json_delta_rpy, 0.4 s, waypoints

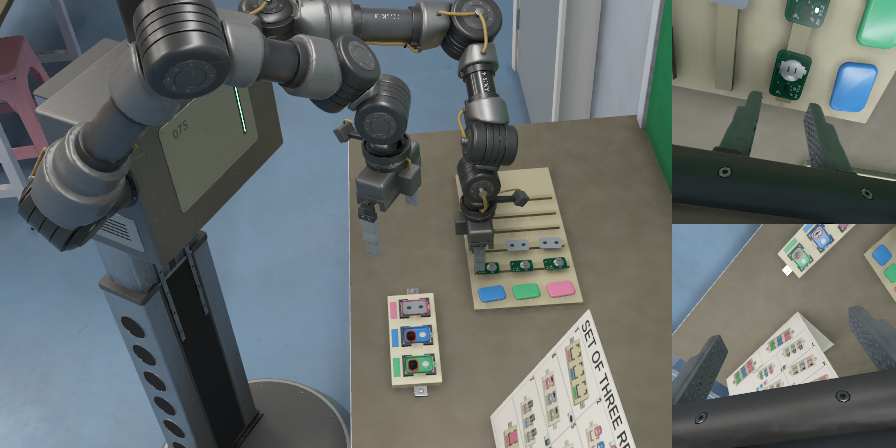R 457 8 421, 0 0 -100, 0 100 0, 110. L 450 325 51, 0 0 -100, 51 -86 0, 39. Camera 986 -834 1349, -44 59 -68, 85 52 -11

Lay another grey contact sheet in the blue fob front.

{"right": {"position": {"x": 0.1, "y": 0.1, "z": 0.0}, "rotation": {"roll": 0.0, "pitch": 0.0, "yaw": -0.1}}, "left": {"position": {"x": 43.2, "y": 95.4, "z": -6.3}, "rotation": {"roll": 0.0, "pitch": -0.2, "yaw": 0.0}}}
